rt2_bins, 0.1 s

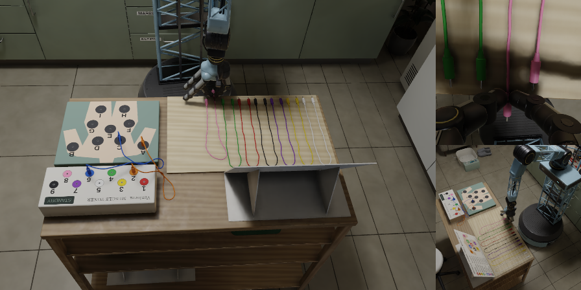R 588 21 822, 0 0 -100, -12 -99 0, 0, tips 0 -13 175, 30 115 165, 0 10 177, -30 115 165. Base. Camera 1691 -246 1970, -58 16 -80, 19 98 6

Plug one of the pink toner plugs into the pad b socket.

0 128 128 128 128 128 128 255 128 128 128 128 128 128 128 128 128 128 127 129 128 128 128
